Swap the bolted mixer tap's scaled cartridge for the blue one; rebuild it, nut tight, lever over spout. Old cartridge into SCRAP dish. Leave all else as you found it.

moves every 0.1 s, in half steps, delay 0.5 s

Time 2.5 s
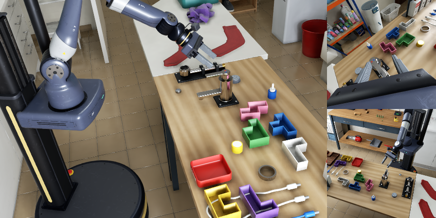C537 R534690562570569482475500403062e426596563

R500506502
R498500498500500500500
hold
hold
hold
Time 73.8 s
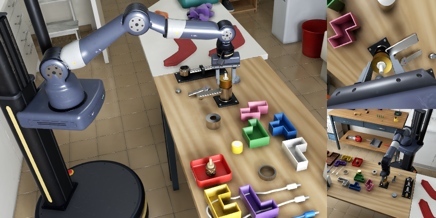C537 R543720568501600500403500526050e461637562

R496502498500614500500
R496502498500614500500
R498500500500612500500
R498500500502612500500
R498500500502612498500
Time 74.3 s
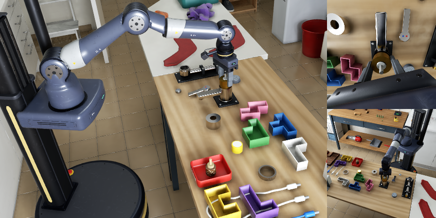C537 R543720568501600500474501597050e461636563

R498500500502612498500
R498500500502612498500
R498500498502612498500
R498500498502614498500
R498500498502612498500
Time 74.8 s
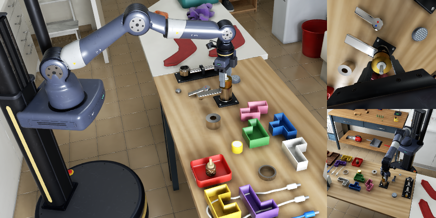C537 R543721569500600499571501571050e461638563

R498498498502612498500
R498498498500610498500
R498498498500604498500
R498498498500588498500
R498498498500554498500
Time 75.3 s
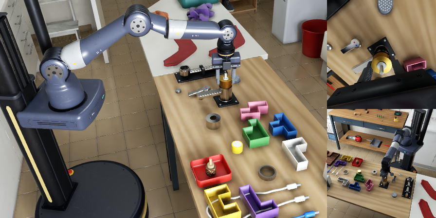C537 R543721569498600499593501464050e462639563

R498498498500520498500
hold
hold
R498498498500500500513
hold
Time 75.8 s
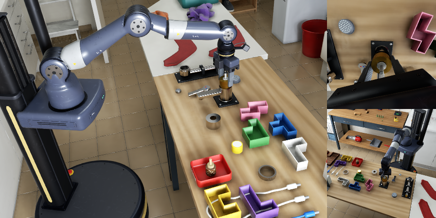C537 R543721569498600501539501408050e462639562

hold
hold
R498498500500476498500
R498498498500432498500
R498498498500402500500
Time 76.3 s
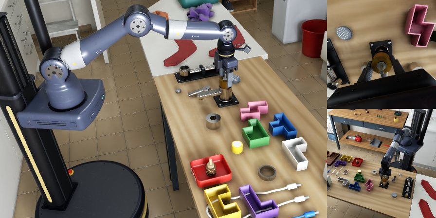C537 R543721569498600501535501406060e462639562

R498498498498392500500
R498498498498388500500
R498498500500388500500
R498498498500388500500
R498498498500390500500
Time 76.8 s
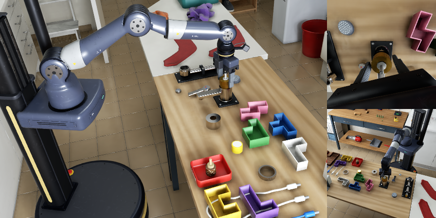C537 R543721568499600500564501423063e462638562

R498496498500388500500
R498498498500388500500
R498498498500390500500
R498498500498388500500
R498498500498390500500
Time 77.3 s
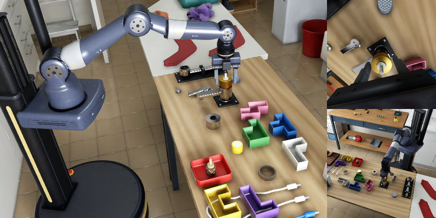C537 R543721568499600499599501516063e461638563

R498498500500390500500
R498498498500390500500
R498498498500388500500
R498498498500388500500
R498498498498388500500
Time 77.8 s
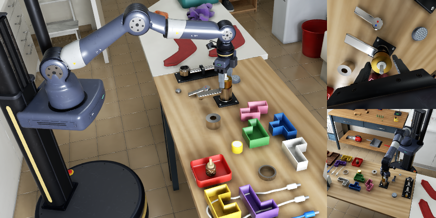C537 R543721568500600499535501593063e461637563

R498498498498390500500
R498498500500390500500
R498498500500388500500
R498498498500390500500
R498498498500416500500
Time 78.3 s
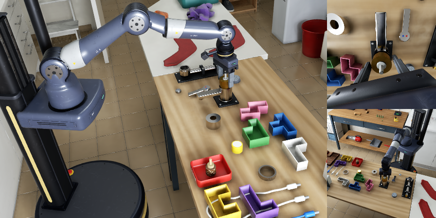C537 R543721568501600500437501578063e461636563

R498498498500460500500
hold
hold
R496498498500500500460
R496498498500500500460
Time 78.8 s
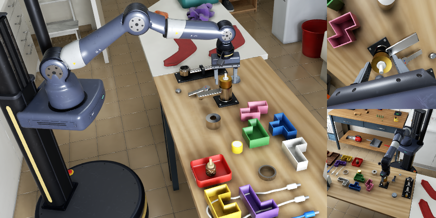C537 R543721568500600501401501488063e461637562

R498498498500500500460
R498498500500500500460
R498498498500502500490
R498498498500502500490
R498498498500524500490
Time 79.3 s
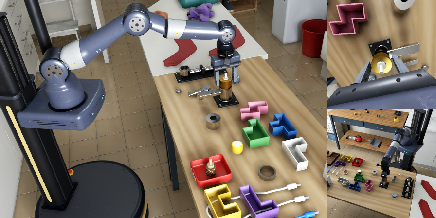C537 R543721568500600501403500478052e461637562

R498498498500566500500
R498498498500598500500
R498498498500608500500
R498498498500612498500
R498498498500614498500
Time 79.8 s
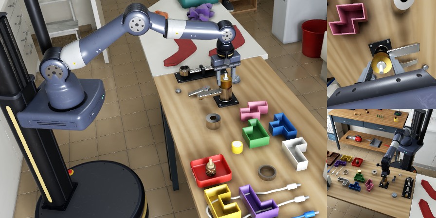C537 R543721568500600501402501480050e461637562

R498498498502610498500
R498498498502610498500
R498498498500612498500
R498498498500612498500
R498498498500612498500
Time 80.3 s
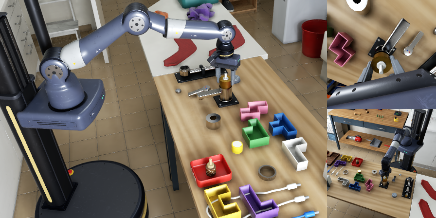C537 R543721568501600500433501574050e461637563

R498500498500612498500
R498500498500610498500
R498500498500612498500
R498500498500612498500
R498500498500612498500
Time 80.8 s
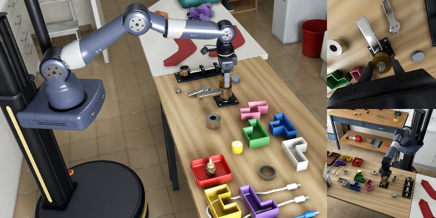C537 R543721568500600499520501598050e461637563

R498500498500612498500
R498500498500612498500
R498500498500612498500
R498500498500612498500
R498500498500610498500
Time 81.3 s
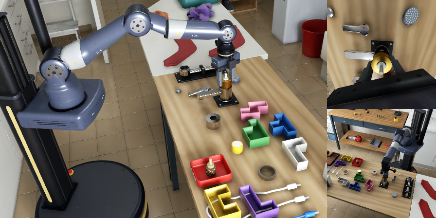C537 R543721569498600499597502522050e462639563

R498500498500610498500
R498500498500586498500
R498500498500542498500
hold
hold
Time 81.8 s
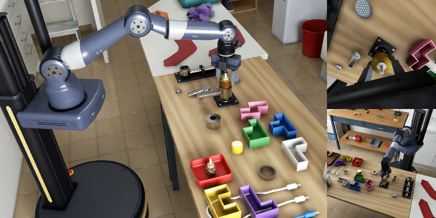C537 R543721569498600500575502434050e462639562

R498500498498500498513
hold
hold
hold
R498496500500492500500
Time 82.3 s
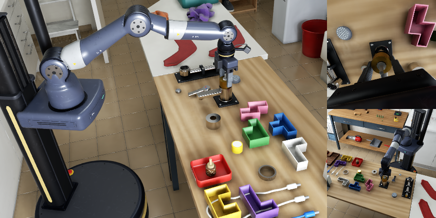C537 R543721569498600501535502406050e462639562

R498496498500454500500
R498498498500414500500
R498498498500394500500
R498498500500388500500
R498498498500388500500
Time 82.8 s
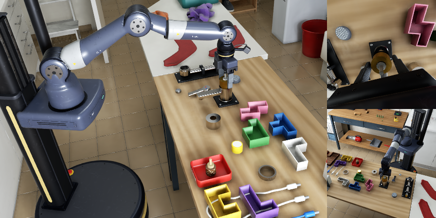C537 R543721568499600500536501407063e462638563

R498498498500388500500
R498498498500390500500
R498498498500388500500
R498498498500388500500
R498496498500388500500
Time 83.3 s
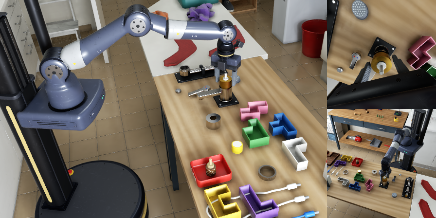C537 R543721568499600499597501475063e462638563

R498496498500390500500
R498498500498388500500
R498500500498388500500
R498498500500390500500
R498498498500388500500
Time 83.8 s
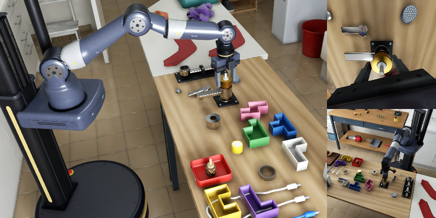C537 R543721568500600499570501571063e461637563

R498498498500388500500
R498498498500388500500
R498498498500390500500
R498498500500390500500
R498498500500388500500
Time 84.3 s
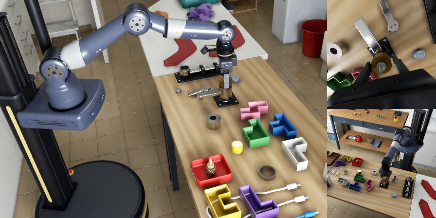C537 R543721568501600499485501599063e461637563

R498498498498390500500
R498498498498398498500
R498498500500438500500
R498498498500478500500
R498498498500496500500
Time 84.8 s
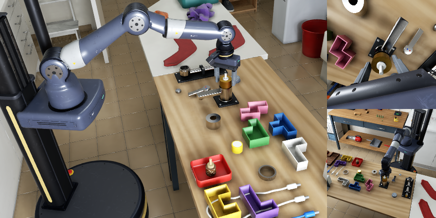C537 R543721569501600501407500536063e461637562

R498498498500500500460
R498498500500500500460
R498498498500500500460
R498498498500500500460
R498498498500508500490
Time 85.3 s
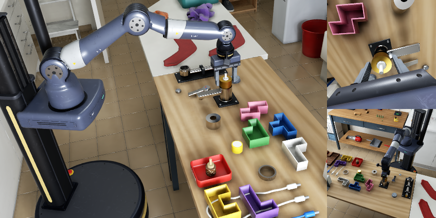C537 R543721568500600501403501477063e461637562

R498498498502546500490
R498498498502586498490
R498498498500606498500
R498498498500610498500
R498498498500612498500
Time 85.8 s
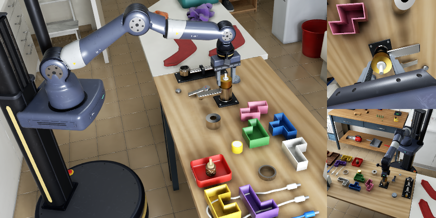C537 R543721569500600501402500478050e461637562

R498498498500614498500
R498498498500612498500
R498498498500612498500
R498498498500612498500
R498498498500612498500
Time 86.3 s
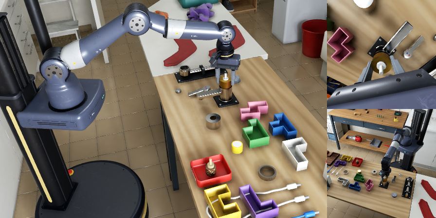C537 R543721568501600500418500558050e461637563

R498498498500612498500
R498498498500612500500
R498498498502610500500
R498498498502612498500
R498498498502612498500
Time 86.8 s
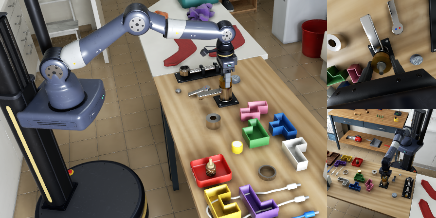C537 R543721568500600499509501600050e461637563

R498498498502612498500
R498498498502610498500
R498498498502612498500
R498498498500612498500
R498498498500612498500
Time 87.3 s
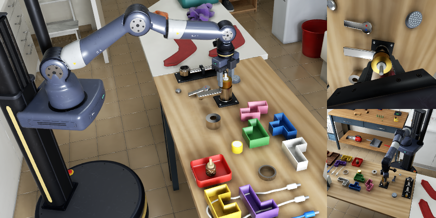C537 R543721568499600499591501541050e462638563

R498498498500610498500
R498498498500600498500
R498498498500562498500
R498498498500524498500
hold
